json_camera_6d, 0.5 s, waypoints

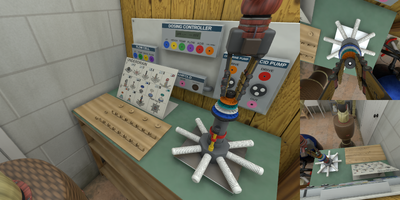R 260 -30 453, 3 83 56, 94 16 -29, 27. Base. Camera 571, -3 -83 -56
{"arm": {"position": [0.260, -0.030, 0.453], "rotation": [0.332, -0.537, 0.776, 0.943, 0.159, -0.293], "gripper": 0.027}, "base": [0.000, 0.000, 0.000]}

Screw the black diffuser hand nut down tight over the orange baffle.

{"arm": {"position": [0.261, -0.027, 0.454], "rotation": [0.771, -0.376, 0.514, 0.636, 0.413, -0.652], "gripper": 0.020}, "base": [0.000, 0.000, 0.000]}
